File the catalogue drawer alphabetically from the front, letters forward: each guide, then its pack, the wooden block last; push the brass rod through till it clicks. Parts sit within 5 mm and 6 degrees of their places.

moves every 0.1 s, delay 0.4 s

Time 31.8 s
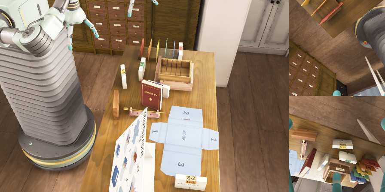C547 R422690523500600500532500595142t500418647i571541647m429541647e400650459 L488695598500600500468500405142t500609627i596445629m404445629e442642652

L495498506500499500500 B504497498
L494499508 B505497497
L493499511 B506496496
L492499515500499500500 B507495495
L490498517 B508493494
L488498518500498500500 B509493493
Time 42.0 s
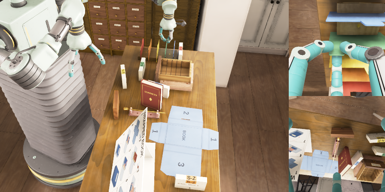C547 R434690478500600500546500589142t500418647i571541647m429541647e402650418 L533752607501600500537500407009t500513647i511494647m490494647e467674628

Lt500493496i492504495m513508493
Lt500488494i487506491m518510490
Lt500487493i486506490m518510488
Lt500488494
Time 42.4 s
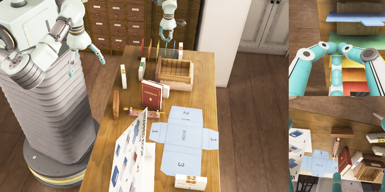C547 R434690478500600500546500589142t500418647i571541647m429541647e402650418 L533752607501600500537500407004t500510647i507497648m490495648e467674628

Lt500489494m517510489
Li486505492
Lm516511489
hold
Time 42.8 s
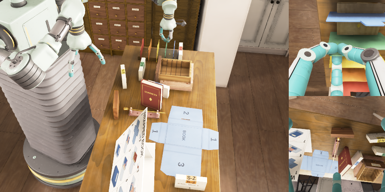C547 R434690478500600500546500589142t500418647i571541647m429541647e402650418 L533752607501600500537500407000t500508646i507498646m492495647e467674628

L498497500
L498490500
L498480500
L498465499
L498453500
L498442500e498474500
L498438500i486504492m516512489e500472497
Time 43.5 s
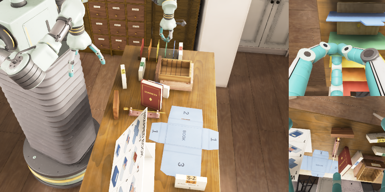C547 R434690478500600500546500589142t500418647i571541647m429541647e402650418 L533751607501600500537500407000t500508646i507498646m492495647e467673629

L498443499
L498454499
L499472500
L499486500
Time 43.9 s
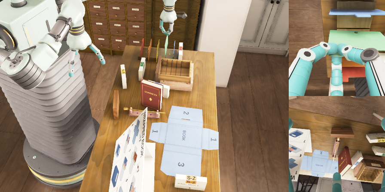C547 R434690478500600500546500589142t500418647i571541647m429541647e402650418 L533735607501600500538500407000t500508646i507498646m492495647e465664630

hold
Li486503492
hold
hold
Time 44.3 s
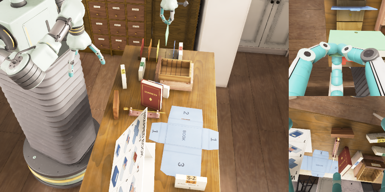C547 R434690478500600500546500589142t500418647i571541647m429541647e402650418 L533720607501600500538500407000t500508646i507498646m492496647e465659630

B506496496
B516488489
B527479481
B536472475
B542467470
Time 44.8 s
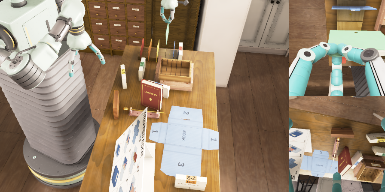C547 R434690478500600500546500589142t500418647i571541647m429541647e402650417 L533720607501600500537500407000t500508646i506497646m492496647e465659628

Lt499490494i486502493m516513488 B546465467
B546464467
B543467470
B536471474
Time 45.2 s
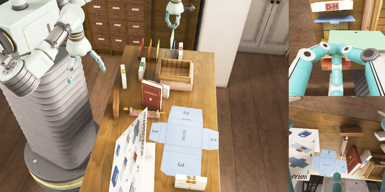C547 R437690459500600500551500586142t500418647i571541647m429541647e400651397 L543720582501600500532500405000t500508646i506497646m492496647e479659603

B528478479
B519486486
B508494494
L498500504499500500500
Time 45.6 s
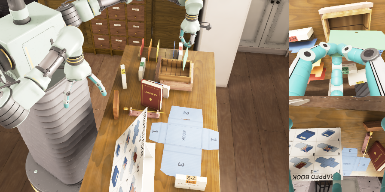C547 R439690429499600500559500581142t500418647i571541647m429541647e398650373 L557720541501600500523500403000t500508646i506497646m492496647e494659572

hold
L499499502
hold
Lt499490495i487501494m517513488
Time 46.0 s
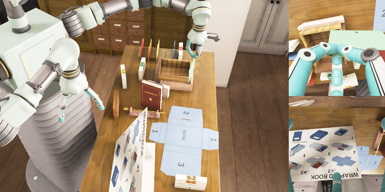C547 R439690418500600501562500579142t500418647i571541647m429541647e397650367 L560720526501600501519500402000t500508646i506497646m492496647e497659564

hold
hold
hold
hold
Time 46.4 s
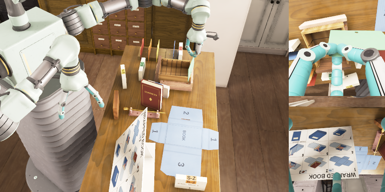C547 R439690420500600500562500579142t500418647i571541647m429541647e396650367 L560720529501600499519499402000t500508646i506497646m492496647e498659563

hold
L498498499
L497498500
L493495504
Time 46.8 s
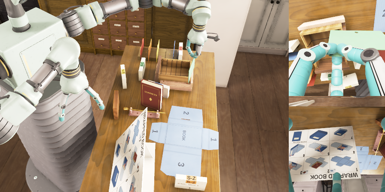C547 R439690419500600500562500579142t500418647i571541647m429541647e397650367 L560720528501600500519500402000t500508646i506497646m492496647e498659563

L487493511500499500500
L477492520500497501500
L467494528500495502500
L459495535501493503500
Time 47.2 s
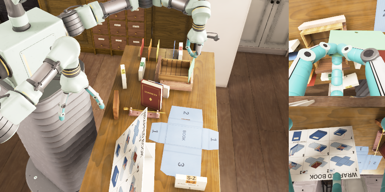C547 R439690419500600500562500579142t500418647i571541647m429541647e396650367 L560720528501600500519500402000t500508646i506497646m492496647e497659564

L455498539501492503500
L453501541501491503500t499490495i487500494m517513487
L453505541501491503500
L457512538501492504500t499490495
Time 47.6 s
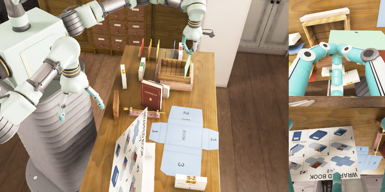C547 R439690419500600500562500579142t500418647i571541647m429541647e397650367 L552718536499600500523500403000t500508646i506497646m492496647e491661576

L463518533501493503500t499490495
L474522523500495503500t499490495m517514487
L484522513500496502500t499490495
L492514505t499490495
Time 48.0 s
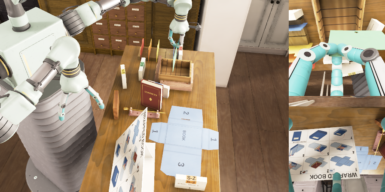C547 R439690420500600500562500579142t500418647i571541647m429541647e396650367 L536719550496600500534502406000t500508646i506497646m492496647e479671592

L496506501t499490495
Lt499490495i488500494
Lt499490494
Lt499490494
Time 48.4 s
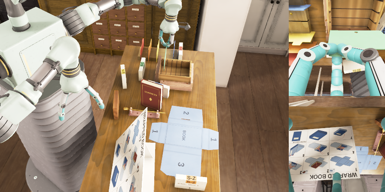C547 R439690420500600500562500579142t500418647i571541647m429541647e396650367 L527727558493600500539503408000t500508646i506497646m492496647e473677597

L498498500t499491495
L495500501500501499500t499491495m518514487
L492502502500502499500t498491495i488499495
L490504502t498491495
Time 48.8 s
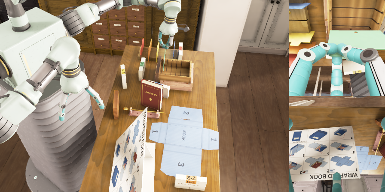C547 R439690419500600500562500579142t500418647i571541647m429541647e396650367 L527728558493600500540503408000t500508646i506497646m492496647e472677597

L490505502500502499500t498491495
Lt498491495
Lt498491495
Lt498491495
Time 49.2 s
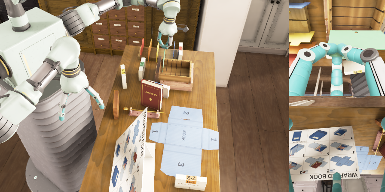C547 R439690419500600500562500579142t500418647i571541647m429541647e396650367 L525729559493600500539503408000t500508646i506497646m492496647e471678598

Lt498491495i488499494
Lt498491495
L498499500t498491495
L498502500t498491495
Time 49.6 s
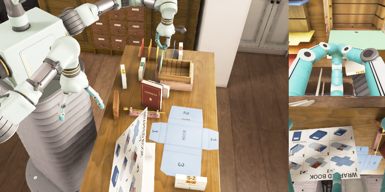C547 R439690419500600500562500579142t500418647i571541647m429541647e396650367 L524731559494600501537503407000t500508646i506497646m492496647e470679599

L498505500t498491495
L498507500t498491495
L498508500500499501500t498491495m518514486
L498511500t498491495
L499515499t498491495
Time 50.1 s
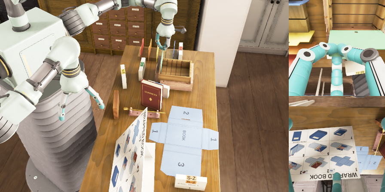C547 R439690419500600500562500579142t500418647i571541647m429541647e396650367 L524732559494600500537503407000t500508646i506497646m492496647e469679599

L499518500t498491495i488499495
L499519499t498491495
L498518500t498491495
L498514500t498491495
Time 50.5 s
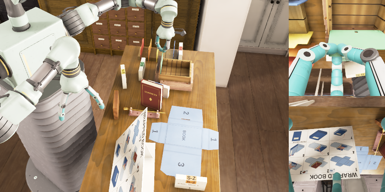C547 R439690419500600500562500579142t500418647i571541647m429541647e396650367 L524736559493600501538503408000t500508646i507497646m492496647e470680599

L498508500t498491495
Lt498491495
Lt498491495
Lt498491495
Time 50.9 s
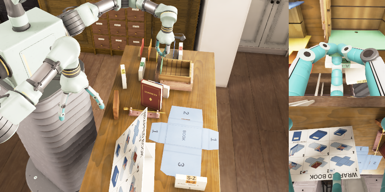C547 R439690419500600500562500579142t500418647i571541647m429541647e396650367 L524744559493600501538503408000t500508646i507497646m492496647e470680599

Lt498491495
Lt499493496i492501496m514511490
Lt500498499i497500499m505504497
Lt500501500i501499500m499500500
Lt500502500i502498500m498499500
Lt500503500i503498500m498499500
Lt500504500i504497500m497498499
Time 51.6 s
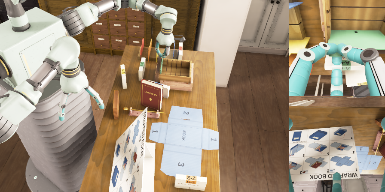C547 R439690419500600500562500579142t500418647i571541647m429541647e397650367 L524744559493600500538503408000t500508646i507497646m492496647e470680599

Lt500510500i509494500m491495499
Lm493496499
hold
Lm499499500
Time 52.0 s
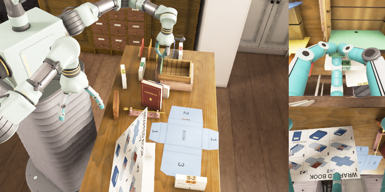C547 R439690419500600500562500579142t500418647i571541647m429541647e397650367 L524745559493600500538503408006t500511646i509496646m489494648e470680599

hold
hold
L498485500t500504500i503498500m496498500
L497472500500499500500t500513500i511494500m489494500
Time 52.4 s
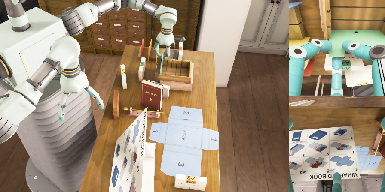C547 R439690419500600500562500579142t500418647i571541647m429541647e397650367 L524745559493600500538503408024t500520646i517490646m483490646e470680599

L491465500500492499500t500520500i517490500m482490500
L485468500500484499500t500524500i522487500m478488500
L482478500500474499500t500525500i524486500m477487500
L483488500499469499500t500526500i524486500m476486500
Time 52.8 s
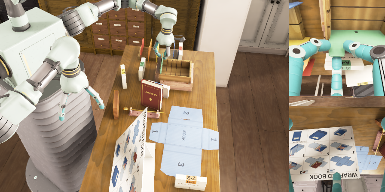C547 R439690419500600500562500579142t500418647i571541647m429541647e396650367 L524742559493600500538503408028t500522646i519489646m481489647e469680599

L485495500499466499500t500525500i524486500m476486500
L486497500499465499500t500523500i523487499m476486498
L487498500499464498500t500525495i523487494m477486494e489512505
L487498500500464498500t500519494i517490493m484490493e491515503
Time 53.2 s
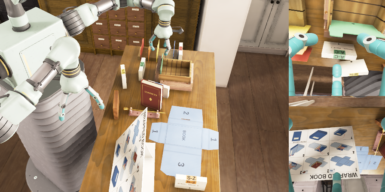C547 R439690419500600500562500579142t500418647i571541647m429541647e396650367 L519732559495600499557502418087t500552647i545474647m456475647e465682602

L487499500500465498500t500512495
L488498500500465499500m496498497
L489499500500465499500t500503498
L489498500500465498500t500500499
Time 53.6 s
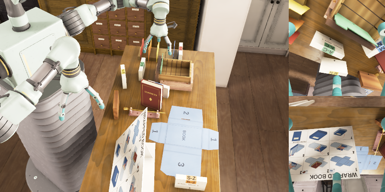C547 R439690419500600500562500579142t500418647i571541647m429541647e397650367 L515732559498600496587500450142t500585644i574458644m426457644e461686604

L489499499500465498500e493502503
L489498499500465498500e494499503
L489499499500465499500
L489498500501464499500
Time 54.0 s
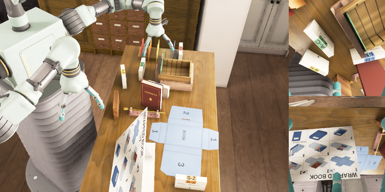C547 R439690419500600500562500579142t500418647i571541647m429541647e396650367 L511732559501600496600498492142t500594640i580454640m420454640e457690605

L490498500501464499500e498499501
L490498499501465499500e499493502
L490499499501465499500
L490499499501465499500e501492501
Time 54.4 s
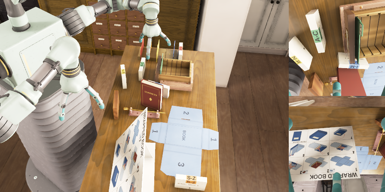C547 R439690419500600500562500579142t500418647i571541647m429541647e397650367 L508732559505600498594496535142t500593640i580454640m420454640e455691607

L490498500501464499500
L490498499501465500500
L490499499502465500500e504495499
L490498499502465500500e505490499
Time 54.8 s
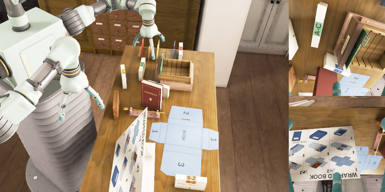C547 R439690419500600500562500579142t500418647i571541647m429541647e396650367 L505732559507600502570494571142t500593640i580454640m420454640e454689608

L490498500502465500500e504489500
L490498500501464500500e504492499
L490499500501464500500e504493499
L490498499501464500500e504493499
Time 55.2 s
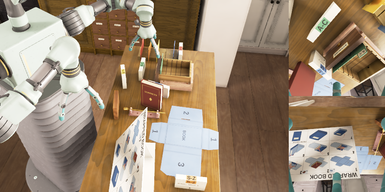C547 R439690419500600500562500579142t500418647i571541647m429541647e397650367 L502732558505600506533492594142t500593640i580454640m420454640e454687608

L490499499501465501500
L490498499501465501500
L490499500501465501500e503497498
L489499500501465501500
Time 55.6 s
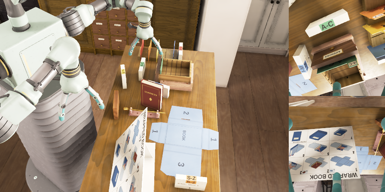C547 R439690419500600500562500579142t500418647i571541647m429541647e397650367 L498732559502599510489490599142t500593640i580454640m420454640e455684608

L488498500501465501500
L488499500500465501500
L487499500500464502500
L487499500500464502500
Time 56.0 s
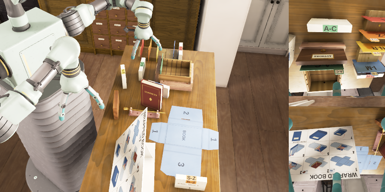C547 R439690419500600500562500579142t500418647i571541647m429541647e397650367 L495732558496599511448489585142t500593640i580454640m420454640e455684608

L486501501500465502500e493514501
L485505500500467501500
L484520501500473501500e486529500
L485535501500482501500e483538498
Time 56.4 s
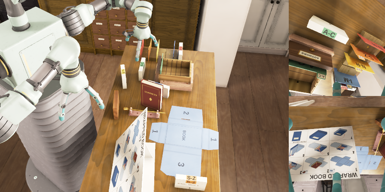C547 R439690419500600500562500579142t500418647i571541647m429541647e397650367 L491732558490599508417487554142t500593640i580454640m420454640e453686608

L490542500500491500500e485540495
L495539499e489533494
L498525499
hold
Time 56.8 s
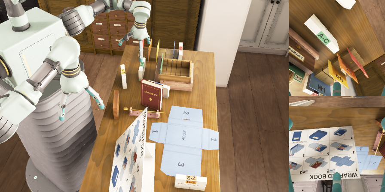C547 R439690419500600500562500579142t500418647i571541647m429541647e397650367 L486737558486599504403485519142t500593640i580454640m420454640e448695608

hold
hold
L499506500499500500500
L500513500
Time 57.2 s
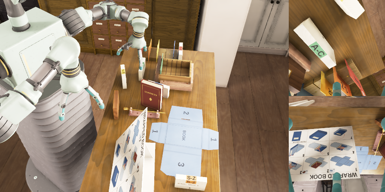C547 R439690419500600500562500579142t500418647i571541647m429541647e397650367 L484749558486599503402485515142t500593640i580454640m420454640e445704607

L500518500
L500518500
L499515500
L499511500
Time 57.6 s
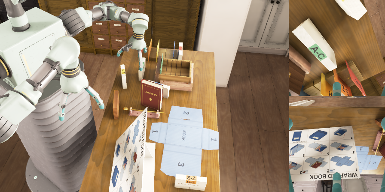C547 R439690419500600500562500579142t500418647i571541647m429541647e397650367 L484752558485599502402485515142t500593640i580454640m420454640e444705607

L499506500
hold
hold
Lt500496503i496503503m503502503
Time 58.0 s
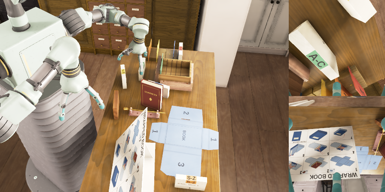C547 R439690419500600500562500579142t500418647i571541647m429541647e397650367 L485758558485599502402485515142t500593640i580454640m420454640e443708606

Lt500488506i489506506m510506506
Lt500489506i489506506m511506506
Lt500491504i490505504m511506504
Lt500495502i493504502m508504502
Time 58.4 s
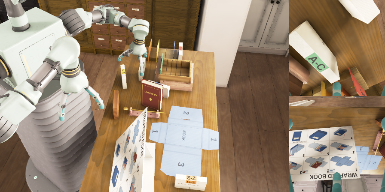C547 R439690419500600500562500579142t500418647i571541647m429541647e397650367 L485759558485599502402485515142t500592641i580454641m420454641e443709606

Lt500496500i495503500m505503500
Lt500495499i500500501m500500501
Lt500503499i494503502m506503502
Lt500499502i485508504m515508504
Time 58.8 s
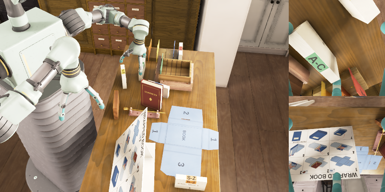C547 R439690419500600500562500579142t500418647i571541647m429541647e397650367 L485759558485599502402485515141t500579647i568461646m432461646e443709606

Lt500491503i476513504m525513504
Lt500487504i474513504m526513504
hold
hold
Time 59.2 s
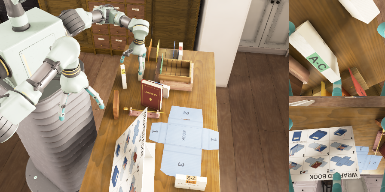C547 R439690419500600500562500579142t500418647i571541647m429541647e397650367 L485759558485599502402485515138t500578647i567464647m433464647e443709606

Lt500499500i476505503m524506503
Lt500501499i478504503m523504503
Lt500504499i481502503m520503503
Lt500509496i499493498m501492498
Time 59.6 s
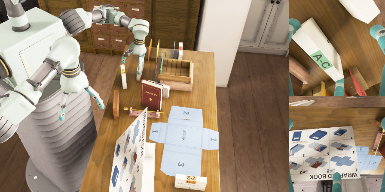C547 R439690419500600500562500579142t500418647i571541647m429541647e397650367 L485759558486599502402485515124t500566651i566471648m434471648e443709606

Li499491498m501491498
Li497491498m502491498
Li496494500m504494500
Li495497501
